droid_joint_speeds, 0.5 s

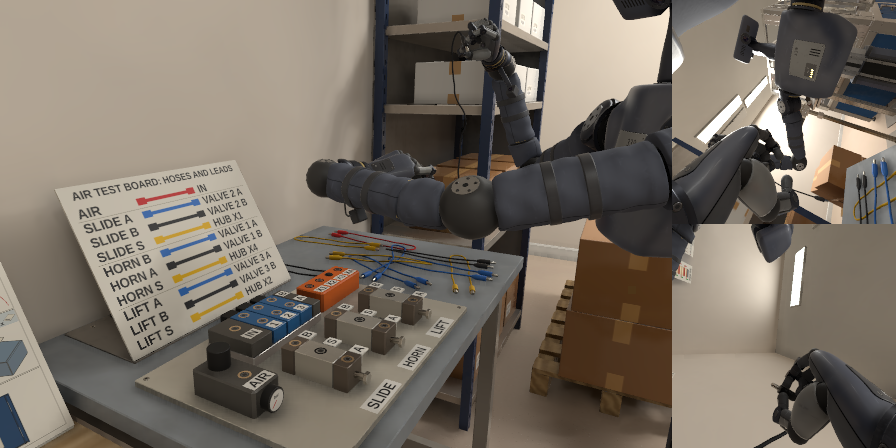R joints 27 57 37 114 134 -60 -74, 393 -332 1368, 84 54 -5, -39 66 64, 0, tips 18 36 106, 19 56 107, 7 45 63, -10 43 56, -22 42 51. L joints 73 -2 -62 40 147 -109 -121, 470 -103 1053, -46 -72 -52, 76 -2 -64, 13, tips 18 -27 106, 17 -67 107, 6 -43 74, -9 -40 66, -21 -39 60. Torso joints 677. Base. Camera 449 938 1251, 18 -95 -25, -98 -19 0

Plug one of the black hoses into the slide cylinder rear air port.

[-0.26, -0.40, 0.04, 0.18, 0.01, -0.16, -0.21, 1.00, 0.000, 0.000, 0.000, 0.000, 0.000, 0.000, 0.000, 0.000, 0.000, 0.000, 0.000, 0.000, 0.000, 0.000, 0.000, 0.00, 0.01, 0.00, 0.01, 0.00, 0.00, 0.00, 0.87, 0.000, 0.000, 0.000, 0.000, 0.000, 0.000, 0.000, 0.000, 0.000, 0.000, 0.000, 0.000, 0.000, 0.000, 0.000, -0.001, 0.000, 0.000, 0.000]
